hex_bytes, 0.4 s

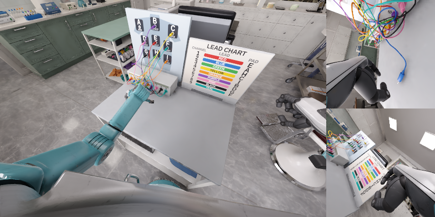R 408 311 230, 6 81 59, -15 -58 80, 13, tips 18 27 107, 18 67 107, 7 43 74. L -225 525 449, -49 86 -13, 35 6 -94, 13, tips 18 -27 107, 17 -67 108, 7 -43 74. Base. Head 9 52. Camera 597, 0 79 62, 100 0 0

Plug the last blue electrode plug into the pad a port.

800800800800800800DCA8008008008008008008008008008E87C686D6E37AB727DEC800800800800800800800800800800800800800800
